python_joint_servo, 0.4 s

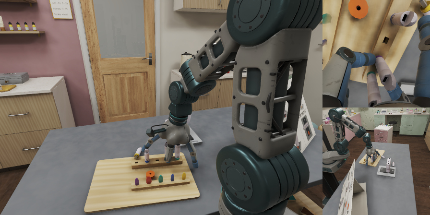R joints -21 13 2 137 -7 33 43, 503 133 902, 12 11 -99, 86 -51 4, 10, tips 0 -14 155, 98 0 156, 0 15 155, -98 0 156. Torso joints 579. Base. Camera 35 297 1322, 88 -25 -41, -27 -96 0
arm.servo_j([-0.370, 0.233, 0.039, 2.385, -0.115, 0.584, 0.743])
arm.gripper.move(0.010)
arm.move_thumb(0.000, -0.014, 0.155)
arm.move_index(0.098, 0.000, 0.156)
arm.move_middle(0.000, 0.015, 0.155)
arm.move_ring(-0.098, 0.000, 0.156)
torso.move(0.579)
base.move(0.000, 0.000, 0.000)

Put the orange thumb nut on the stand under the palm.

arm.gripper.move(0.021)
arm.move_thumb(0.000, -0.020, 0.155)
arm.move_index(0.099, 0.000, 0.155)
arm.move_middle(0.000, 0.021, 0.156)
